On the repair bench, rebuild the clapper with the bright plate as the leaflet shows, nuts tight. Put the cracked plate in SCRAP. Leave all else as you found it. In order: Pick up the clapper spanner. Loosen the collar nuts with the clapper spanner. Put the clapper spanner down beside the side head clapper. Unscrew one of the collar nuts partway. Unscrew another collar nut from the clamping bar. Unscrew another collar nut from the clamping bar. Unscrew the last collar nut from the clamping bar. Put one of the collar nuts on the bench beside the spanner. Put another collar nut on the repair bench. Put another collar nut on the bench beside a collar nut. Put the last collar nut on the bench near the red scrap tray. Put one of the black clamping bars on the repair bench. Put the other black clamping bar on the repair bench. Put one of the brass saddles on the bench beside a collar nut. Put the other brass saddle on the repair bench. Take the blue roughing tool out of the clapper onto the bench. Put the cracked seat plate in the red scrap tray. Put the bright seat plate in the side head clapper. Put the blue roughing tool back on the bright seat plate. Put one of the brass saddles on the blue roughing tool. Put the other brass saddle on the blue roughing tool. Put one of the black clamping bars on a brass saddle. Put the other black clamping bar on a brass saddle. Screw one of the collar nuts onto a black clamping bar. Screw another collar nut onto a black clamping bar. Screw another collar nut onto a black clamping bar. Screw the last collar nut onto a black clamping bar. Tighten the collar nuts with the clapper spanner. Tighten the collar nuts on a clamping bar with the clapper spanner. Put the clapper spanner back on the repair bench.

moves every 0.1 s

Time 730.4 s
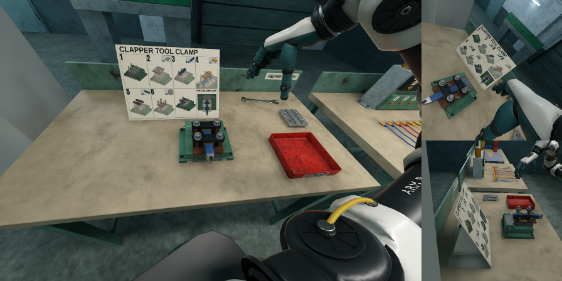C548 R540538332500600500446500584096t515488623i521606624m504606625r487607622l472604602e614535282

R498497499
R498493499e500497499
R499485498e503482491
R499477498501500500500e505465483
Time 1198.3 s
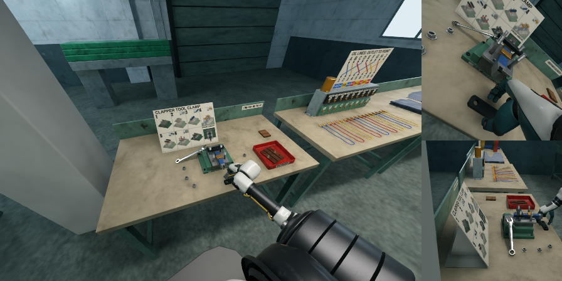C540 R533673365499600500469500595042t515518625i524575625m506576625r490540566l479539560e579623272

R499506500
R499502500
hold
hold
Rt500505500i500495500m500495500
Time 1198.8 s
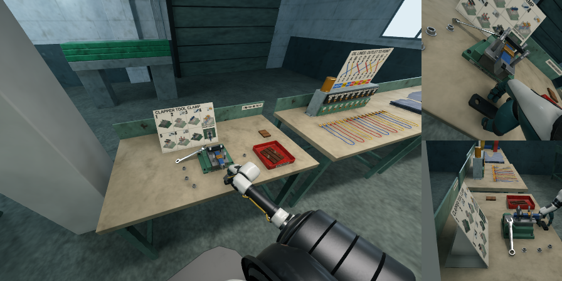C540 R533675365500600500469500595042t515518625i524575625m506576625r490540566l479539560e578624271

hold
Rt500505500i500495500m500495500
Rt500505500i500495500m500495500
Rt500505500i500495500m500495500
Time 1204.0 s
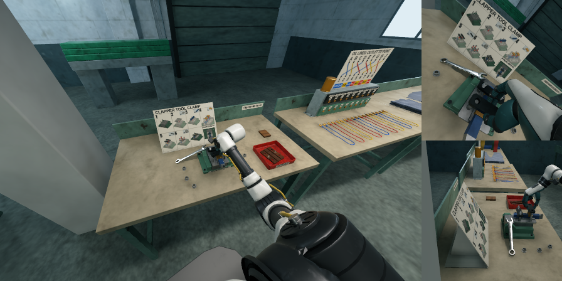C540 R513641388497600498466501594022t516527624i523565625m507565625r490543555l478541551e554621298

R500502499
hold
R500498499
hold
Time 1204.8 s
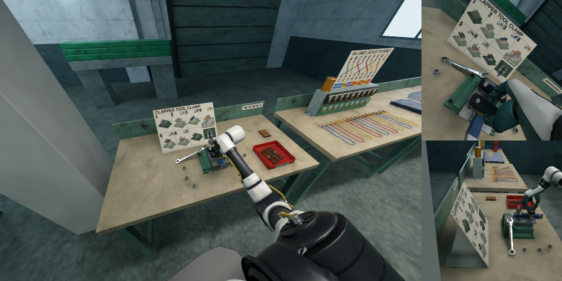C540 R513644388497600498466501594023t516527624i523565625m507565625r490543555l478541551e554622298

R500509499
R500507498
R499505499
hold
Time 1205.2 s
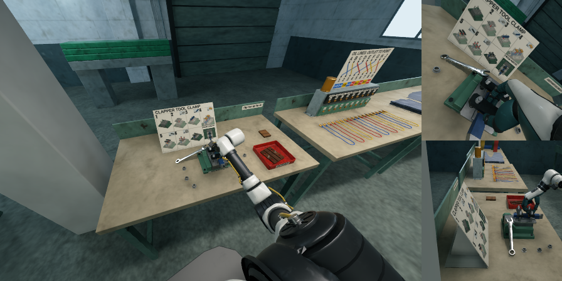C540 R514648388497600498466501594023t516527624i523565625m507565625r490543555l478541551e554623296

hold
hold
R500498499t500511497i500494498m499495498
Rt501500500i500499500m500499500
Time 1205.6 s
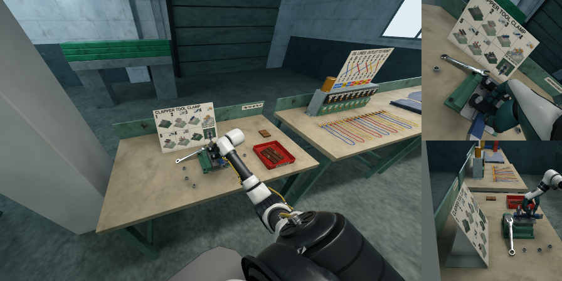C540 R514648388497600498466501594023t516526624i524565625m506565625r490543555l478541551e554623296

Rt500498500i500502500m500502500
Rt500497500i499504500m500504500
Rt500492500i500510500m500510500r500499502l500499501
Rt499492500m500509500r500498506l500498505
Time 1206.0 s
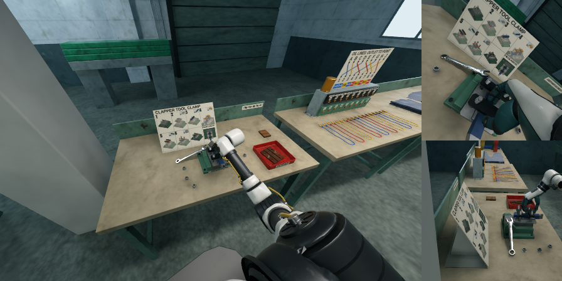C540 R514647388497600498466501594037t516520625i523572626m506572625r490542557l478541551e554623296

Rt499496500r500499504l501498505
Rr500497504l501498504
Rr500499505l501500504
hold
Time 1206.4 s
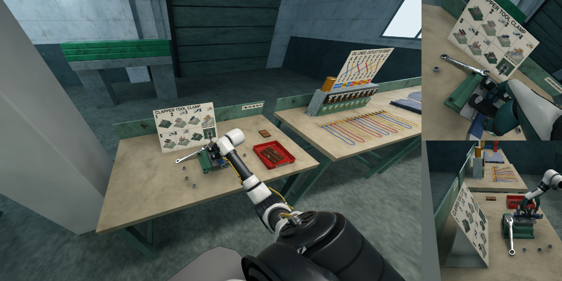C540 R514647388497600498466501594043t515518625i524575626m507576625r490540563l479539558e554623296

R499497498r500501503
R499493498r500500502l500500501
R499486499
R500479499
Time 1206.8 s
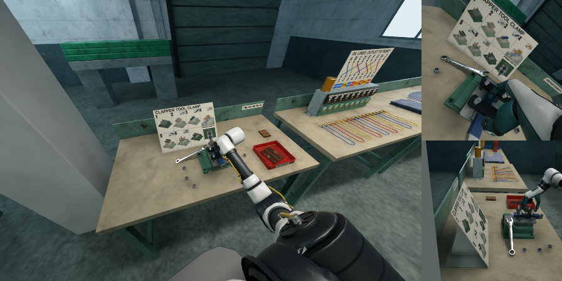C540 R514645388497600498466501594043t515518625i524575626m507576625r490540566l479539559e554622297

R500477499
R499481499
R499489499
R499494499
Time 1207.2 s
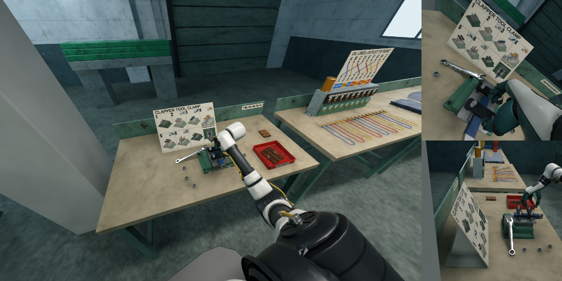C540 R514639388497600498466501594043t515518625i524575626m507576625r490540566l479539559e554621299

hold
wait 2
Ri500501500m500499500
Rt500493501i498509502m499491497
Rt500482501i495520501m498475479
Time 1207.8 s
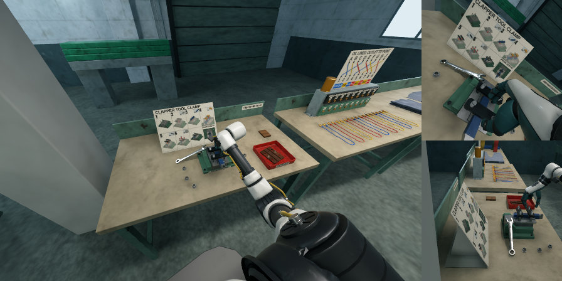C540 R514639388497600498466501594046t515514625i523582627m506569623r490540566l479539559e555620299

Rt500475499i493524499m499470459
Rt501477497i494520496m501480459
Rt500486497m501494476
Rm501498491
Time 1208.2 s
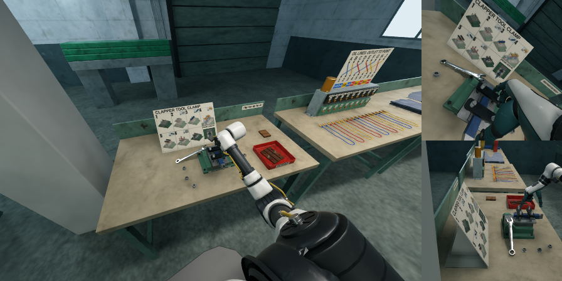C540 R514639388497600498466501594071t515489623i516605624m506543579r490540566l479539559e555620299

Ri499501500m501500495
hold
hold
R508498503501497499500t500509502i499492502
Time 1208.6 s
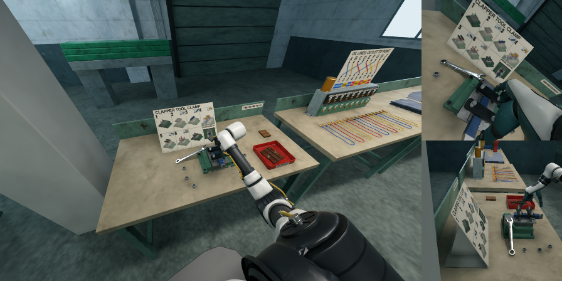C540 R514639388497600498466501594072t515488623i515605624m507543575r490540566l479539559e555620299

R517497509502494497500t501518502i500483502
R531493518504490495500t500516501
R540490523505487494500t500511500i500489500
R546488526505485493500t500511500i500490500
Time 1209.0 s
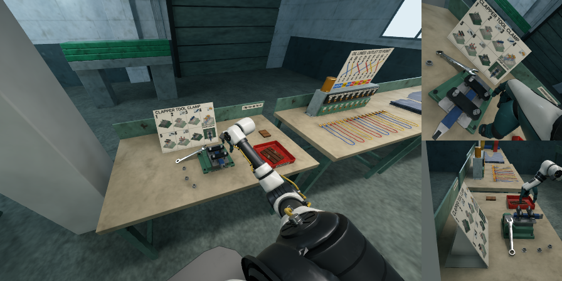C540 R527637396504600503452499588044t515506625i515587626m507543575r490540566l479539559e564614303

R546491526505485493500t500513500i500489500
R545500526505486493500t500512500i500490500
R543514524505487494500t500510500i500488500
R539528521505487494500t500508500i500494500
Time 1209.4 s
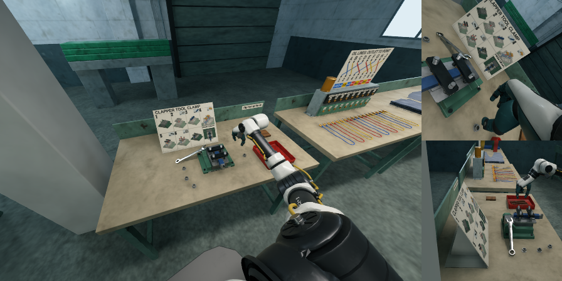C540 R544639407511599510436499577023t515520625i515573626m507543575r490540566l479539559e572605307

R534538519505489495500t500502500i500495500
R529545516504490495500
R524546513503492496500t500504499i500493499m500500499r500500499
R517538509503494497500t500502500i500499500r499500500
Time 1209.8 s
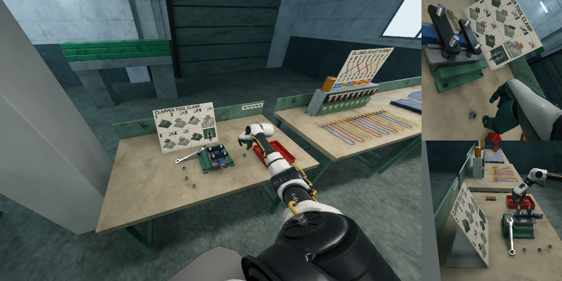C540 R556657414515598516427500568016t515524624i515567625m507543574r490540566l479539559e567604311

R510527505502496498500r499500500
R505513502i500502500m499500500r500500501
R501504499
hold
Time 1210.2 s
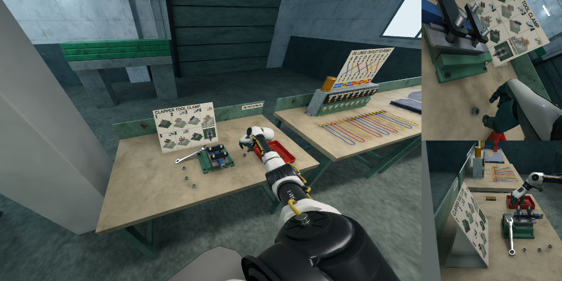C540 R558663415516597518425500566017t515524625i515569625m506543574r490540566l479539559e563603314

hold
hold
R499498498
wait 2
R500502497
R500508497
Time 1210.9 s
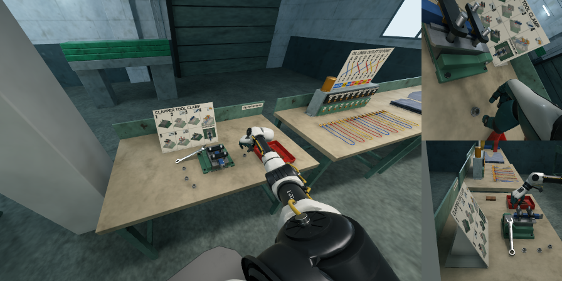C540 R558663415516597518425500566017t515524625i515569625m506543574r490540566l479539559e563603314

R501517496
R501521497
R500521497
R499516497
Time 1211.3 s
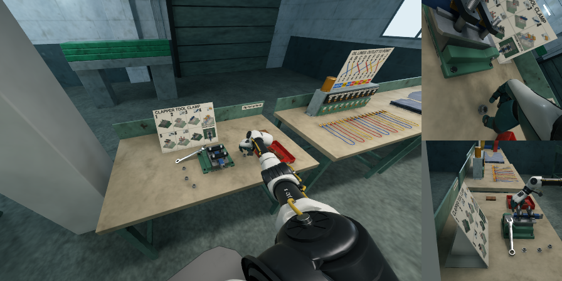C540 R559671415516597518425500566017t515524625i515569625m506543574r490540566l479539559e559602316

R499509498
R499504497
hold
R500498497
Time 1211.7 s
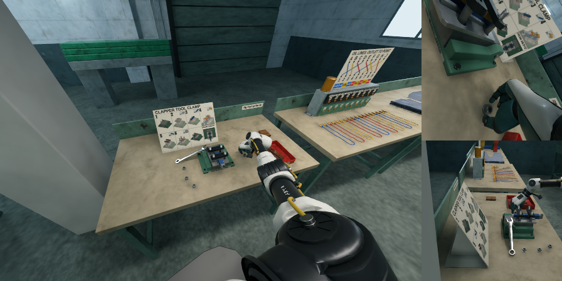C540 R559675415516597518425500566017t515524625i515569625m506543574r490540566l479539559e556601318

hold
hold
hold
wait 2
R499496495
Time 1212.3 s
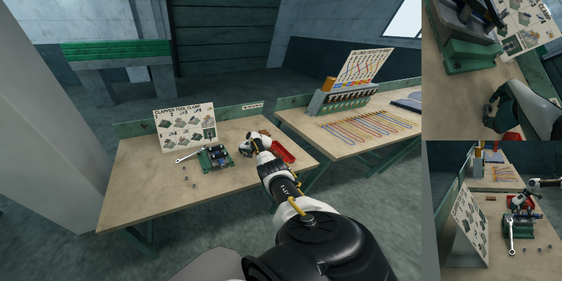C540 R559675415516597518425500566017t515524625i515569625m506543574r490540566l479539559e556600318

hold
hold
R500496498501501500500
R499497498
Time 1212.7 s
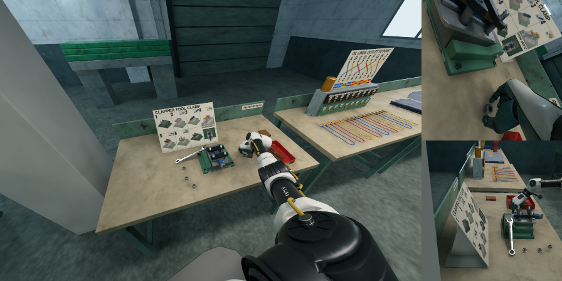C540 R559675415516597518425500567017t515524625i515569625m506543574r490540566l479539559e557602317

hold
Rt500506500i500495500
R499497497
Rt500506500i500495500
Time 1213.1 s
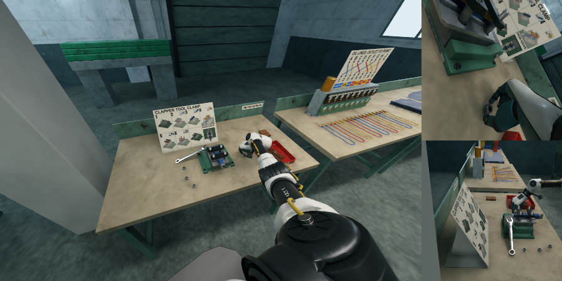C540 R559675415516597518426500567011t515528625i516566626m506543574r490540566l479539559e557602316

Rt500505500i500495500
Rt500505500i500495500
Rt500503500
Rt501506498i501494498r500500499
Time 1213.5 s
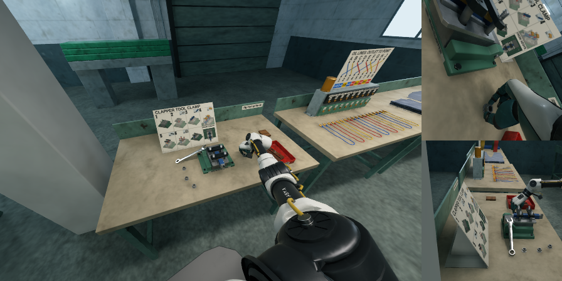C540 R559675415516597518426500567007t515531625i515563626m506543574r490540566l479539559e557603316

Rt501512496i502488496m500500497r500500497l500500498
Rt501517494i502484494l501500497
Rm501500497r500500497
R499496497i502484495m500500497r500500497l501501497
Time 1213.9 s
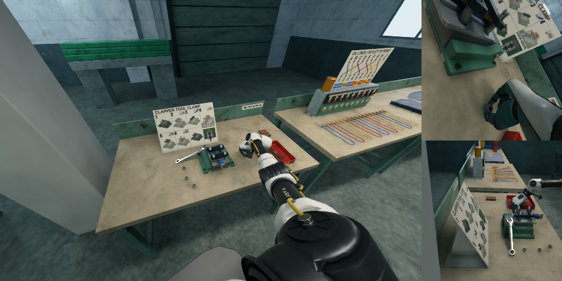C540 R559675415516597518426500567005t515533624i515561625m506544571r490540563l479539557e557603316

R499493497m500500497r500500497
R499486497i503484494m500500497r500500497l500500498
R499477497m500500497r500500497l500500498
R495467497500499500500
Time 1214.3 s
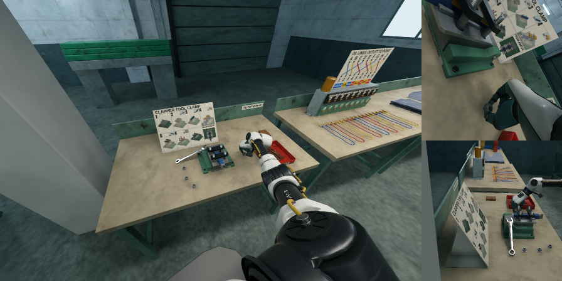C540 R558670414516597518426500567005t515533624i516561625m506544567r490540560l479540554e561604314

R490458495m500500497r500501497l500501498
R483451494500498500500
R478448492500498500500
R474448492500497500500m500501498r500501499l500501499
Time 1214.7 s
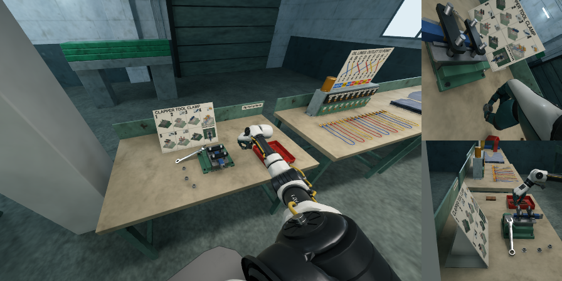C540 R554656413516597519424500566005t515533624i516561625m506544565r490541557l479541552e568605310

R472450491499497500500
R468453491499497500500
R465457491500497500500t502516495r499501499
R459466489500496500500
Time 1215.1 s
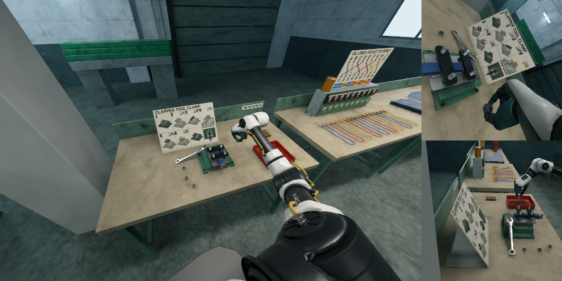C540 R541635410516597519422500562005t515533624i516561625m506545563r490542556l478542551e568604311

R455477488500495500500
R452490487500495500500
R450501487500495500500
R449508486500495501500
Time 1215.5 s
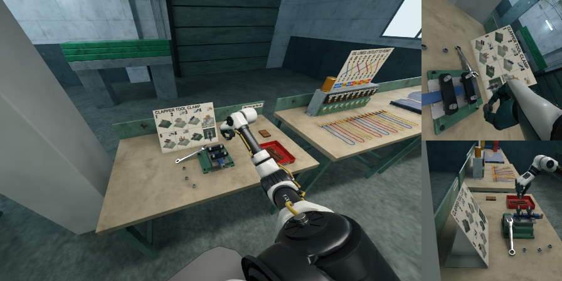C540 R523630405514597521418500557005t515533624i516561625m506545563r490542556l478542551e557609311

R450511486499495500500
R453510487500495500500
R457508488500495500500
R468507490
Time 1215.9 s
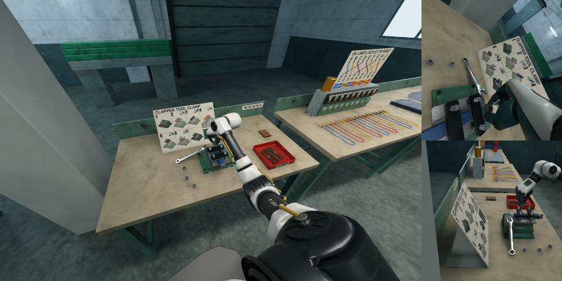C540 R505635401513597521414500551005t515533624i516561625m506545563r490542556l478542551e543614309

R481506494500498500500
R493505497
hold
hold
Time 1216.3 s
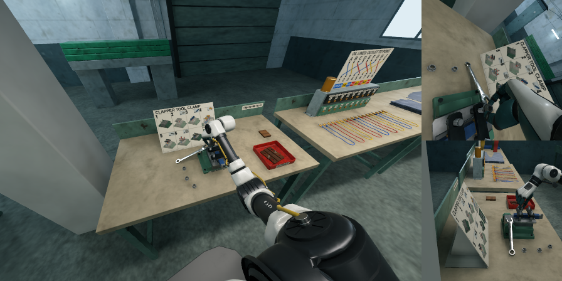C540 R500638399512597521413500550005t515533624i516561625m506545563r490542556l478542551e539616308

hold
hold
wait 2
R500499499
R500499500
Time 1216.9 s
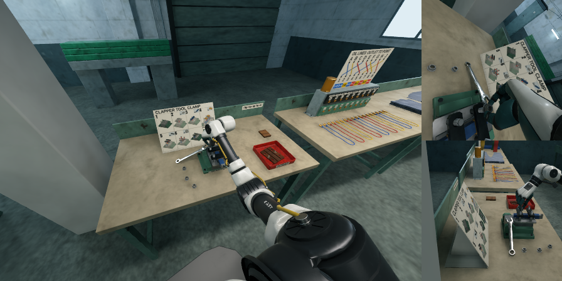C540 R500638399512597521413500550005t515533624i516561625m506545563r490542556l478542551e539616308

hold
hold
hold
R500500499
R500501499
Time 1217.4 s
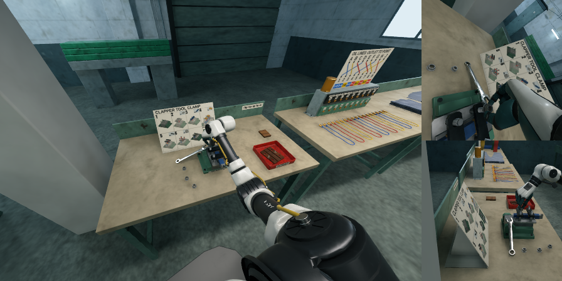C540 R500638400512597521413500550005t515533624i516561625m506545563r490542556l478542551e538616308

R500504499
R500505499
R500507499
R500507499
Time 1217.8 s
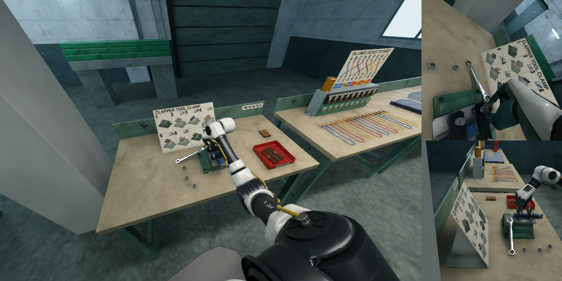C540 R500641400512597521413500550005t515533624i516561625m506545563r490542556l478542551e538616308

R499506499
R499503499
hold
hold
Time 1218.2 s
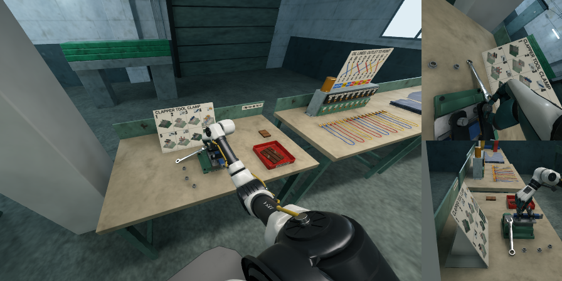C540 R500643400512597521413500550006t516532625i516561625m506545563r490542556l478542551e538616307

R500499501494521506500
R501499503488542512500
R501499503488554515500
R502499501492555514500
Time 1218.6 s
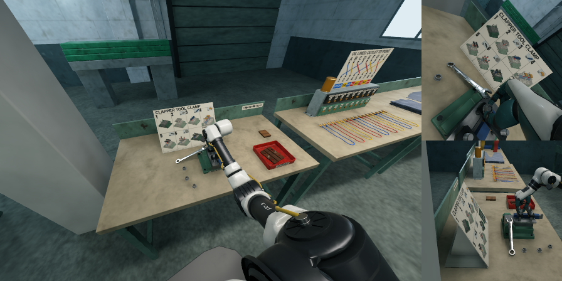C540 R500643401504600503451499587006t516532625i516560625m506545563r490542556l478542551e535617307

R502499500495557513500
R502499499497557513500
R502499498500556512500
R501500497503555511500
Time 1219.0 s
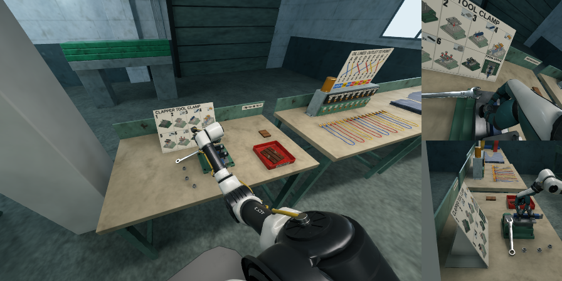C540 R500643400487599503524500597006t515532624i516560625m506545563r490542556l478542551e527620303

R501500496504557509500
R500500496505557507500
R499499496504556504500
R498499496503555502500
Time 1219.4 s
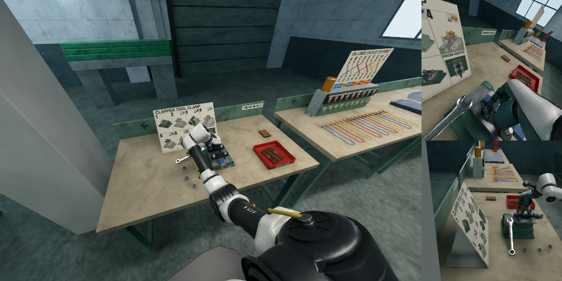C540 R501643400487597520584500553005t515532624i516561625m506545563r490542556l478542551e515617302

R497499497501548500500
R497499497500541500500
R497499498500536500500
R498499498500525500500
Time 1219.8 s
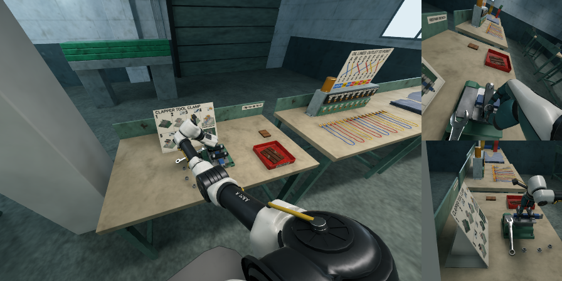C540 R500643400500597525600500502005t514533624i516561625m506545563r490542556l478542551e504602311

Rt504517495i502485495r500501500
hold
hold
hold
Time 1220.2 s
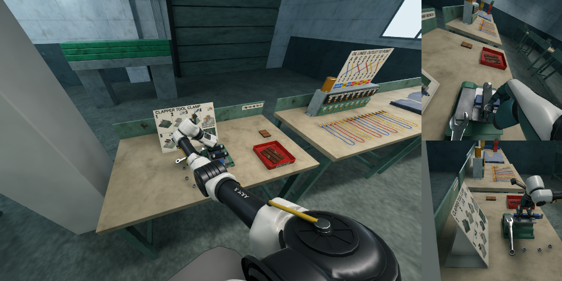C540 R500643400501597525600500497005t515533624i516562625m506545563r490543556l478542551e502598313

R500498498500495500500t502509497i501490497
R501498498500489500500t500502500i500498500
R502498499500476500500t500498500i500502500
R502498499500465500500t499496500i500504500
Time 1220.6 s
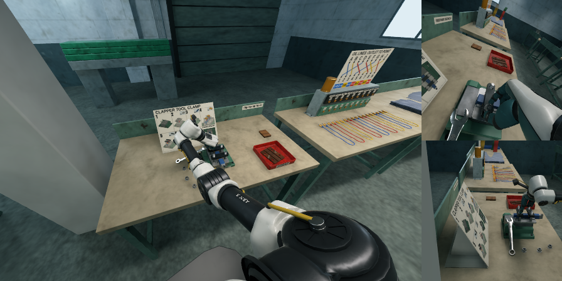C540 R501643400497597524599500512007t516532625i516563626m506545563r490543556l478542551e505604310

R503498499499457500500t499493500i500505500m500500502r500499501l500499501
R502498500498450499500i500505500m500500504r500500503l500500503
R502498501497445497500t500497500i500502500m500500506r500499504l500499503
R501498501497443495500i499500500m500500506r500497505l501498506
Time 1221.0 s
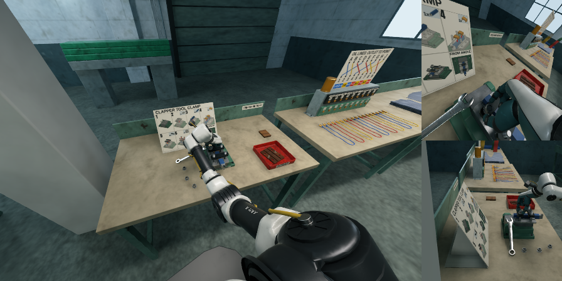C540 R501643400485598513565500576016t515526625i516569626m506545568r490542560l478541554e517617302

R500497502496443492500r500498506
R498497501497442490500l500500503
R497497501498442488500m500500502r500501503l500500502
R497498499500443487500r500500502
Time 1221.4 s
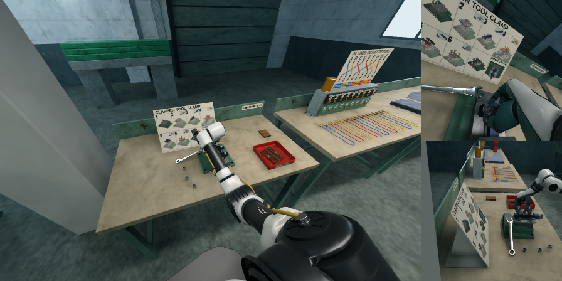C540 R500643400495600500492499600016t515526625i515568626m507544571r490540565l478539559e529619303

R497498499503443487500m500500502
R498498498505443488500
R499497497507443490500m500500502
R499498497508443492500
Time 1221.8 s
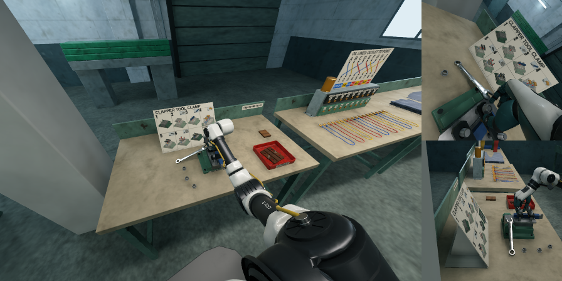C540 R500643400508599510424500565015t515526625i515568626m507544573r490540566l478539559e537616307

R500498497509442495500m500499501
R501498497507444497500
R502498497506450499500
R500498498503469501500
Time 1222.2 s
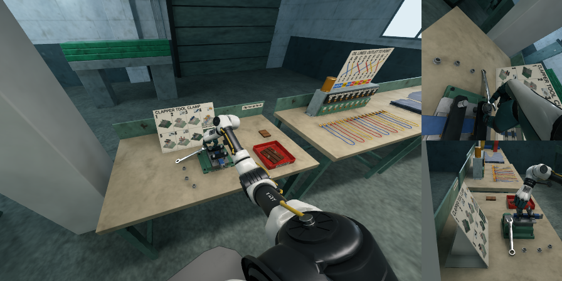C540 R500643400500597524400500500015t515526625i515568626m507543574r490540566l478539559e541609314

R500498498
hold
hold
hold
